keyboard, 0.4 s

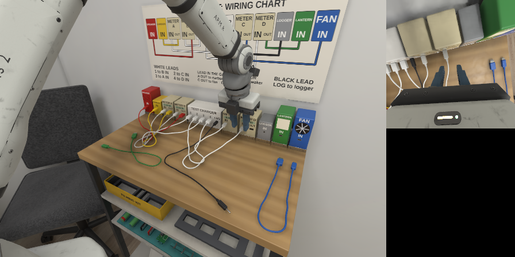R 137 318 562, 16 97 21, 77 1 -64, 30. Base. Camera 398, -2 50 87, 100 5 0

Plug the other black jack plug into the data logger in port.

> a23 r1 s72 e30
